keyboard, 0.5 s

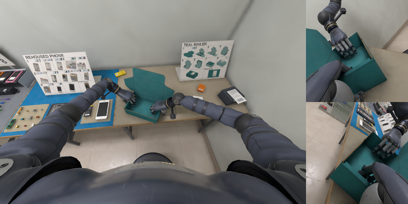R 39 668 330, 0 100 -1, -98 0 20, 57, tips 15 10 124, 21 82 125, 5 82 125, -13 83 122, -28 86 109. L -169 667 406, 21 97 -12, -93 23 28, 14, tips 16 -32 123, 21 -61 125, 4 -62 124, -12 -62 122, -26 -77 109. Base. Head 1 57. Camera 1507, 0 84 54, 100 0 0

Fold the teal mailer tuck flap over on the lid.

R> z4 index 0 1 1 middle -1 0 0 L> r81 w1 i1 q2 j2 z17 thumb -1 4 1 index 0 -3 1 middle 0 -3 0 ring 0 -4 0 little -1 7 0
